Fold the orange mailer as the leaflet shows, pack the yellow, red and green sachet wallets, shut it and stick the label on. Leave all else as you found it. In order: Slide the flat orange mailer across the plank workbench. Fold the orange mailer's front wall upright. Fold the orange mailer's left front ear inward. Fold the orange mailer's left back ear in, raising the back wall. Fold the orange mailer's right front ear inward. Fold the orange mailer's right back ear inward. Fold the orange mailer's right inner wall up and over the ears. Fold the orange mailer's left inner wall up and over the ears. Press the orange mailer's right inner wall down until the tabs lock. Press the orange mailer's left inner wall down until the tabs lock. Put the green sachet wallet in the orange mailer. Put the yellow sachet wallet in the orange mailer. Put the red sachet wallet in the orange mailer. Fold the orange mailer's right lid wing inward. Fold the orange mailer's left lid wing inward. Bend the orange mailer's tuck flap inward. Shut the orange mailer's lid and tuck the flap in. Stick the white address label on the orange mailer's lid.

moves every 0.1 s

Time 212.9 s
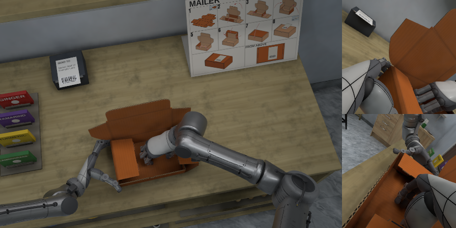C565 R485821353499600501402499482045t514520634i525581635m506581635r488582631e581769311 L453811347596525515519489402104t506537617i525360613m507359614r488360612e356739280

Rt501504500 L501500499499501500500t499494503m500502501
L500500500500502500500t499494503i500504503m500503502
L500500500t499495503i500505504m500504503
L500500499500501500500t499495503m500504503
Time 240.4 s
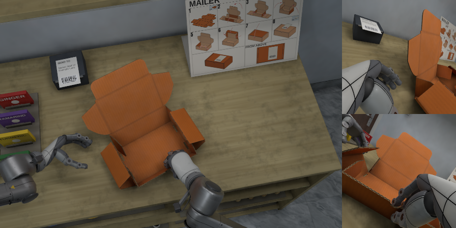C565 R496815345481595526456468584000t517543634i530555635m506557634r488557632e588796265 L423811355585552490501479402071t512492634i525405636m506405635r488405631e350720278

R499497498492503496500t505534483i491483491 L496499500
R500498499492502496500t505534483 L500499501500501500500
R500498499492502496500t505534483 L503500502500503500500
R500498499492503496500t505534483e494496520 L504499503500504500500
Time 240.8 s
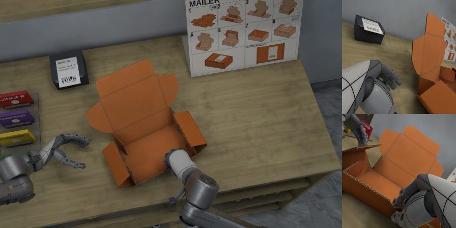C565 R495815344488598514458482589000t517543634i528556635m506557634r489557632e585795271 L422811355585552489500479402071t512492634i525405636m506405635r488405631e351719280

R500498498492503496500t505534483 L504498503500504500500
R501498498492503496500t505534483 L504499502500503500500
R500498499492503496500t505534483 L504499501500503500500
R499501501491502496500t505534483i493482490 L503499500
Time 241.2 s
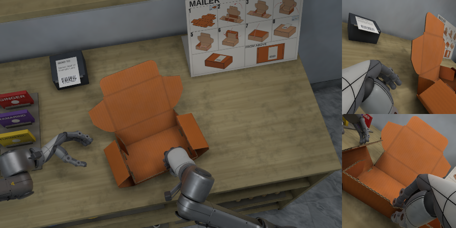C565 R496815343493600503462495592000t517543634i528556635m506557634r489557632e582794278 L423811356584552485495479402071t512492634i525405636m506405635r488405631e355717284

R498503503491500496500t505534483i493481490
R499502502493500497500t505534483m500495497
R500501500497500499500t505534483i495482491r500493497
Rt505534483
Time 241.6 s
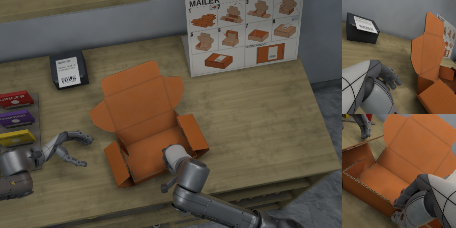C565 R495815344497600494462505592000t517543634i524556635m507557634r489557632e579793283 L423811356584552484494479402071t512492634i525405636m506405635r488405631e355717285

Rt505534483i497483492m499495498
Rt505533483
Rt505533483i500484493
Rt505533483i502485493r500493496 L500499499
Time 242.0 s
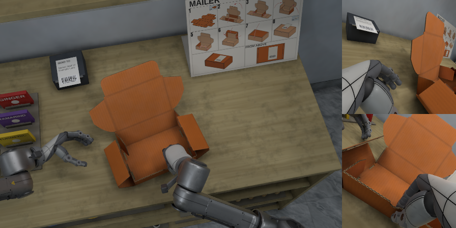C565 R495815344497600494461505592000t517543634i520556635m506557634r489557632e579793283 L423811356584552484495479402071t512492634i525405636m506405635r488405631e355717285

Rt505533484i502484493
Rt504533484
Rt504533484i499483492
Rt504533484i495482492r500494497
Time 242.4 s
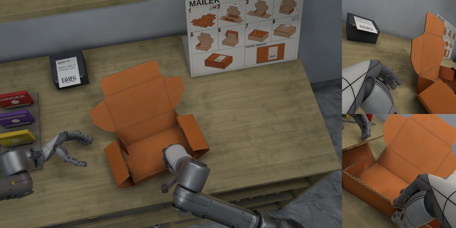C565 R495815344497600494461505592000t517543634i527556635m506557634r489557631e579793283 L423811356584552484495479402071t512492634i525405636m506405635r488405631e355717285

Rt504533484i493482491
Rt504533484
R501503500499500500500t504533483i496482491 L507500503
R500505502497500499500t504533484i497483492 L518504510500499499500
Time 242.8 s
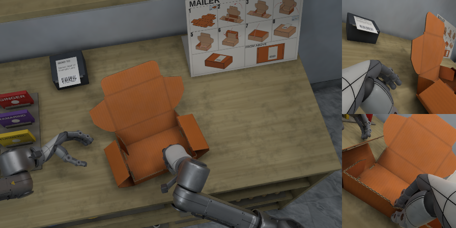C565 R495815344497600493461505592000t517543634i524556635m506557634r488557631e579793283 L424811357584552484495479402071t512492634i524405636m506405635r488405631e356717285

R500505502497501498500t504533483 L527507515500499498500
Rt504533483 L530508516500499498500
R501505500t504533483 L527505515500500499500e519512516
R501505500500500500500t504533484 L523500512501502499500e521503518
